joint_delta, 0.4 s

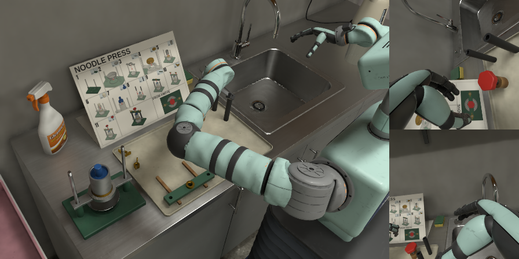R joints -15 92 36 136 -116 51 -98, 397 -274 343, 34 73 -60, 92 -40 3, 81, tips 13 -10 103, 18 89 104, 3 90 105. L joints 80 36 -67 90 71 -74 37, 573 18 178, 33 25 -91, -61 79 -1, 34, tips 12 -16 105, 18 -63 105, 3 -63 105. Torso joints 340. Base. Camera -88 760 996, 47 -53 -71, -69 -72 8

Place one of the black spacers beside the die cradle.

R500500500501500500500500 L523338494309496590352501t500500500i500500500m500499500 B500500500
